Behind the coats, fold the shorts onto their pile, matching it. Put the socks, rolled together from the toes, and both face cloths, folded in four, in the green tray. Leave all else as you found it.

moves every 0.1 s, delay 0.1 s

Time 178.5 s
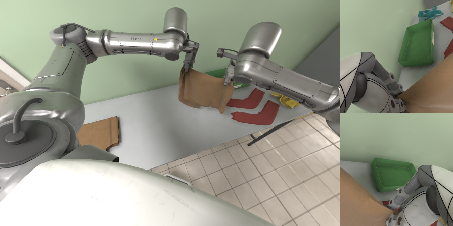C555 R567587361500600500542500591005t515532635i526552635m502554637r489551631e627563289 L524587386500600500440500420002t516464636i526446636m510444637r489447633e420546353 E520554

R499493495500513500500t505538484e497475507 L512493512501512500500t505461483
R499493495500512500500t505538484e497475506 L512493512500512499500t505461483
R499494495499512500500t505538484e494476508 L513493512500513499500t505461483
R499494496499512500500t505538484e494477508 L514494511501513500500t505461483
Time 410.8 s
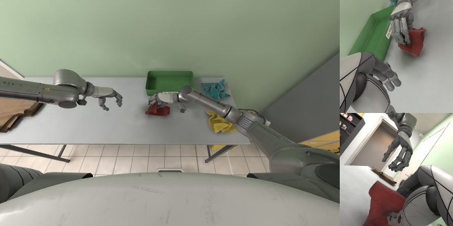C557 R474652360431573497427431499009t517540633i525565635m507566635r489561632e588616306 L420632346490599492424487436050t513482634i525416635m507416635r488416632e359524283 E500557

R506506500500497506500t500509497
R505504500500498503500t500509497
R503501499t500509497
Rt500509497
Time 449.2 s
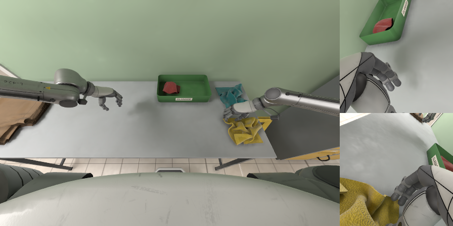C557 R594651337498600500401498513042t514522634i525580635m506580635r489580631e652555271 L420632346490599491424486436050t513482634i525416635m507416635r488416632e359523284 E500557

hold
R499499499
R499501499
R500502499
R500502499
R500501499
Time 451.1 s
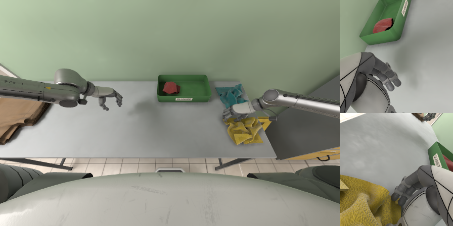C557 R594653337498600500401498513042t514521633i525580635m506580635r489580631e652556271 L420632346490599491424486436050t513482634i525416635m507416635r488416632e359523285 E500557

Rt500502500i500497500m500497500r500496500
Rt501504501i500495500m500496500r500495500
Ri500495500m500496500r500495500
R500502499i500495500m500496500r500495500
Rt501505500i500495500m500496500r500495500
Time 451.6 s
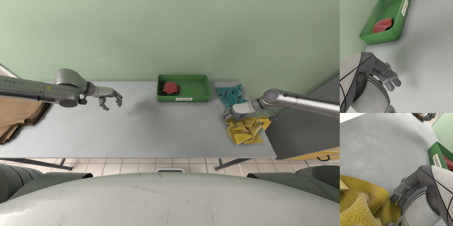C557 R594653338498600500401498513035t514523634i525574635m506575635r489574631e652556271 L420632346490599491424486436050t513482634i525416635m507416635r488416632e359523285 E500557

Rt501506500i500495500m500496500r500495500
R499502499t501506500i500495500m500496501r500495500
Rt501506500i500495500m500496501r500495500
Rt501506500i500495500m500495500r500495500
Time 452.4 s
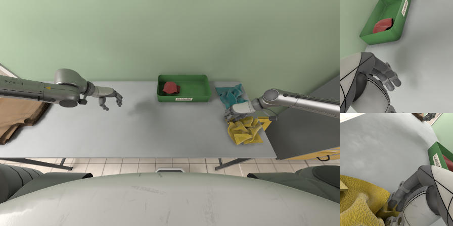C557 R594653338498600500401498513013t516533635i525562636m506563635r489560632e652556271 L420632346490599491424486436050t513482634i525416635m507416635r488416632e359523285 E500557

Rt501507500i500493500m500495500r500494500
R500502498t501508499i500492499m500495500r500494500
R500502498t501503499i499491498m500494500r500495500
Rm500494500
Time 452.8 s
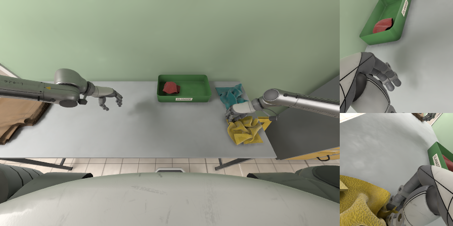C557 R594653338498600500401498513005t516536635i526557636m506558636r489554632e652556271 L420632346490599491424486436050t513482634i525416635m507416635r488416632e359523285 E500557

Rm500494499
Rt501510497m500498498
Rt502518495i497492497m500497497
Rt503525492i496488495m499495496
Rt503525492i496487495
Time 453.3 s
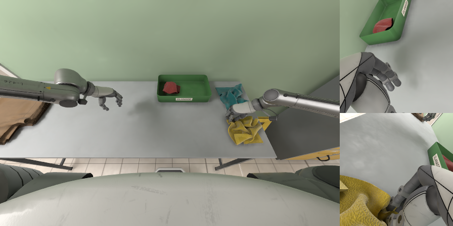C557 R594653338498600500401498513003t516537635i525555636m507556635r489552632e652556271 L420632346490599491424486436050t513482634i525416635m507416635r488416632e359523285 E500557

Rt503524492
Rt503523491
Rt503524491
Rt503524491
R499502499t503524491
Rt503524491
Rt503524491
Rt503524491
Rt503524491
Rt503524491
R500503499t503524491
R500502499t503524491
Rt503524491
Rt503524491
Rt503524491
Rt503524491
Rt503524491
Rt503524491
Rt503524491
Rt503524491
Rt503524491
Rt503524491
Rt503524491
R499501499t503524491
R498497499t503524491
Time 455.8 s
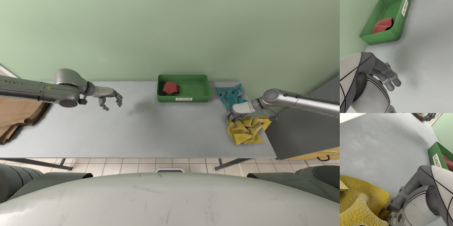C557 R594653338498600500401498513002t516538635i523555636m506556635r489552632e652556271 L420632346490599491424486436050t513482634i525416635m507416635r488416632e359523285 E500557

R497492499t503524491
R497487499t503524491
R496481499500501500500t503524491
R495476498500502500500t503524491
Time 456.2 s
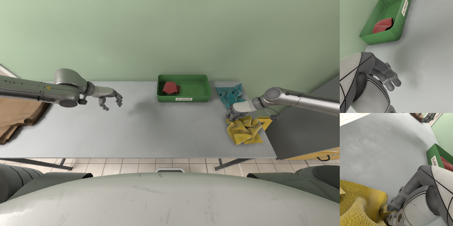C557 R592648337498600500401498513002t516538635i523555636m506556635r489552632e653553270 L420632346490599491424486436050t513482634i525416635m507416635r488416632e359523284 E500557

R494476499500502501500t503524491
R495479499t503524491
R496483500500501501500t503524491
R497487499500501500500t503524491
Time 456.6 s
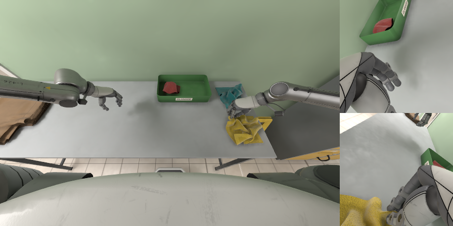C557 R591640337497600500401497515002t516538635i523555636m506556635r489552632e653549269 L420632346490599491424486436050t513482634i525416635m507416635r488416632e359523284 E500557

R498492499t503524491
R499496499t503524491
Rt503524491
Rt503524491
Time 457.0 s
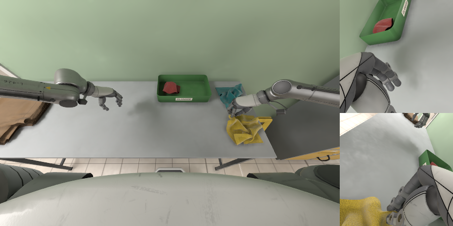C557 R590638337497600500401497516002t516538635i523555636m506556635r489552632e653547268 L420632346490599491424486436050t513482634i525416635m507416635r488416632e359523284 E500557

Rt503524491
R499496499500501500500t503524491
R496491499500502501500t503524491
R493483499501502501500t503524491
R490476498501503501500t503524491
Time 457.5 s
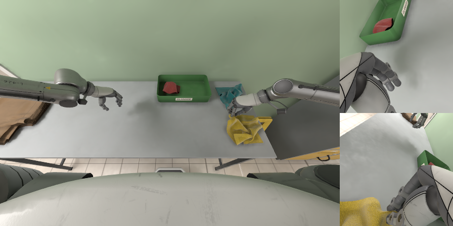C557 R589634337496600501402496518002t516538635i523555636m506556635r489552632e653545267 L420632346490599491424486436050t513482634i525416635m507416635r488416632e359523284 E500557

R487468498500505501500t503524491
R483462498500506502500t503524491
R480459498501506502500t503524491
R478458499501506502500t503524491
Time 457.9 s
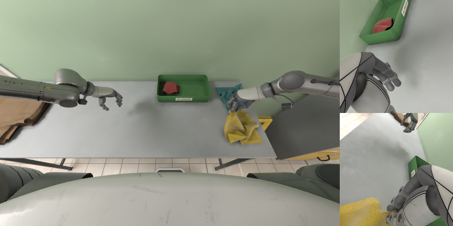C557 R582620337495600502403494525002t516538635i523555636m506556635r489552632e654538264 L420632346490599491424486436050t513482634i525416635m507416635r488416632e359523284 E500557

R477459499500506503500t503524491
R475459499500507503500t503524491
R474461498501507503500t503523491
R472462498501507503500t503523491
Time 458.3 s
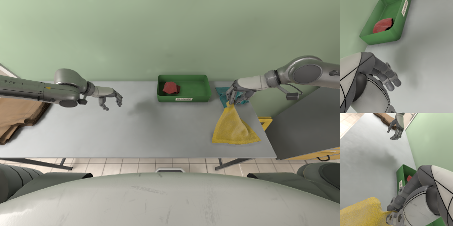C557 R573605337492600503406492533002t516538635i523555636m506556635r489552632e653533263 L420632346490599491424486436050t513482634i525416635m507416635r488416632e359523284 E500557

R471463498501507503500t503523492
R470463499501508503500t503523492e497492507
R472471498501506503500t503523492e499504509
R480481498501503502500t503523492e503531510
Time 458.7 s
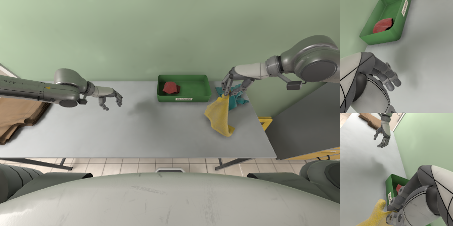C557 R560588337489599506411488543001t516538635i523555636m506556635r489552632e652529265 L420631346490599491424486436050t513482634i525416635m507416635r488416632e359523285 E500557

R484490498500500501500t503523492e503569519
R488492499500500501500t503523492e495609526
R497492501501503502500t503523491e481627526
R503493501501505502500t503523491e467612525
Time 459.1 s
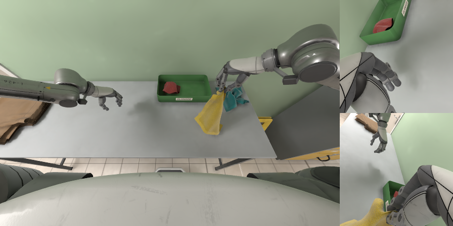C557 R555585337487599506412486544001t516538635i523555636m506557635r489551632e650567273 L420632346490599491424486436050t513482634i525416635m507416635r488416632e359523285 E500557

R502496500t503523492e466578524
Rt503523492e478537517
Rt503523492
Rt503523492
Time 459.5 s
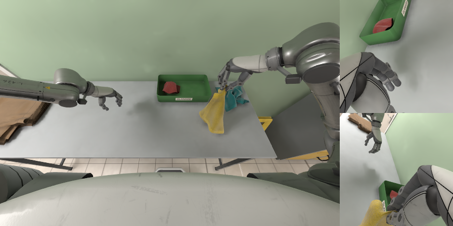C557 R556584337486599507413485547001t516538635i523555636m506557635r489551632e641588278 L420631346490599491424486436050t513482634i525416635m507416635r488416632e359523284 E500557

Rt503523491
Rt503523491
Rt503523492
Rt503523492
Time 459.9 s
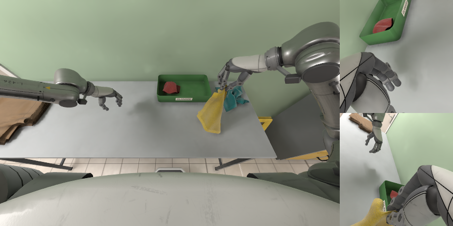C557 R556584337487599507413485547001t516538635i523555636m506557635r489551632e641587279 L420631346490599491424486436050t513482634i525416635m507416635r488416632e359523284 E500557

Rt503523492
Rt503523491
Rt503523491i498486494
Rt503523491
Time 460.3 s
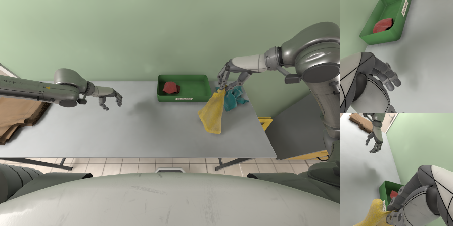C557 R556584337487599507413485547001t516538635i523555636m506557635r489551632e641587279 L420631346490599491424486436050t513482634i525416635m507416635r488416632e359523284 E500557

Rt503523492
Rt503523492
Rt503523492
Rt502523492
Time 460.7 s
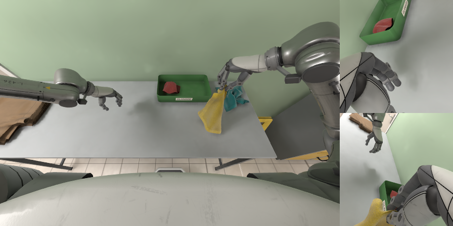C557 R556584337487599507413485547001t517539635i524556636m506557636r489551632e641587279 L420631346490599491424486436050t513482634i525416635m507416635r488416632e359523284 E500557

Rt502523492
Rt502522492i498485494m500492497
Rt502522491
Rt502522491
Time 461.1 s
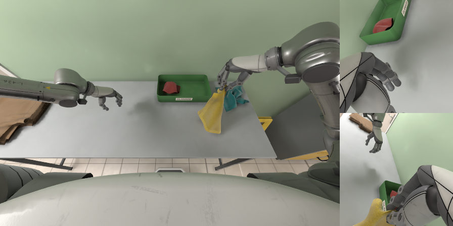C557 R556584337487599507413485547001t517539635i526555636m506557636r489551632e641587279 L420631346490599491424486436050t513482634i525416635m507416635r488416632e359523284 E500557

Rt503523491
Rt503524491m500492496
Rt503524491
Rt503524491
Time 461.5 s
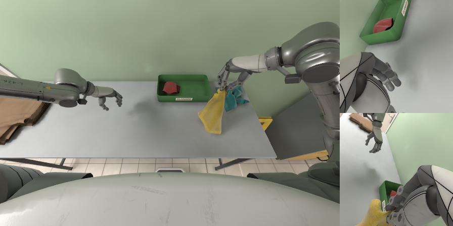C557 R556584337487599507413485547000t517539635i527554636m507557636r489551632e641587279 L420631346490599491424486436050t513482634i525416635m507416635r488416632e359523284 E500557

Rt503524491
Rt503524491
Rt503524491
Rt503524491
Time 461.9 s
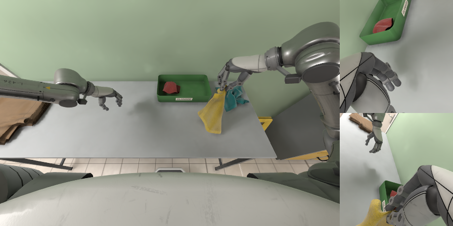C557 R556584337487599507413485547000t517539635i527554636m507557636r489551632e641587279 L420631346490599491424486436050t513482634i525416635m507416635r488416632e359523284 E500557

Rt503524491
Rt503524491
Rt503524491
Rt503524491
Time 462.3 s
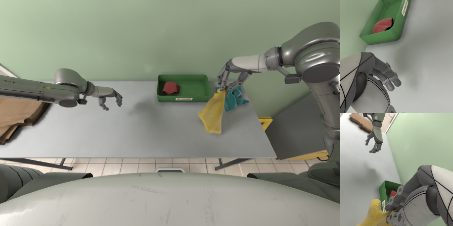C557 R556584337487599507413485547000t517539635i527554636m507557636r489551632e641587279 L420631346490599491424486436050t513482634i525416635m507416635r488416632e359523284 E500557

Rt503524491
Rt503524491
Rt503524491
Rt503524491
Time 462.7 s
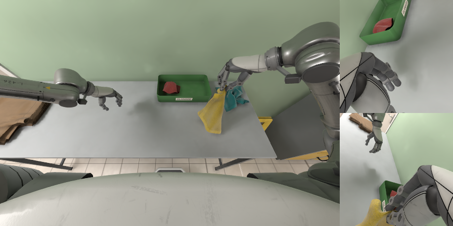C557 R556584337487599507413485547000t517539635i527554636m507557636r489551632e641587279 L420631346490599491424486436050t513482634i525416635m507416635r488416632e359523284 E500557

Rt503524491
Rt503524491
Rt503524491
Rt503524491
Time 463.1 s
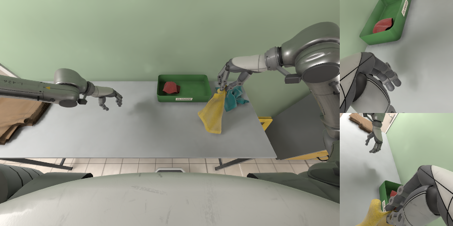C557 R556584337487599507413485547000t517539635i527554636m507557636r489551632e641587279 L420631346490599491424486436050t513482634i525416635m507416635r488416632e359523284 E500557

Rt503524491
Rt503524491
Rt503524491
Rt503524491
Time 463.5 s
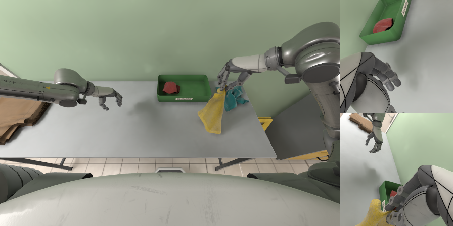C557 R556584337487599507413485547000t517539635i527554636m507557636r489551632e641587279 L420631346490599491424486436050t513482634i525416635m507416635r488416632e359523284 E500557

Rt503524491
Rt503524491
Rt503524491
Rt503524491
